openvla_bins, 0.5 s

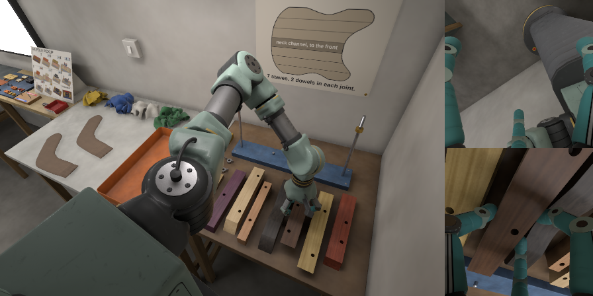R 247 198 819, 11 70 70, -88 -26 40, 49, tips 0 -38 146, 24 17 145, -24 17 145. L -541 170 277, 11 71 70, 59 -61 52, 142, tips 0 82 147, 71 -41 147, -71 -41 147. Base. Camera 787, -11 -71 -70

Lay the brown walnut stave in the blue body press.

132 50 160 135 172 172 62 128 128 128 129 126 128 126 126 128 128 128 128 128 128 128 255 128 128 128 128 128 128 128 128 128 128 128 128
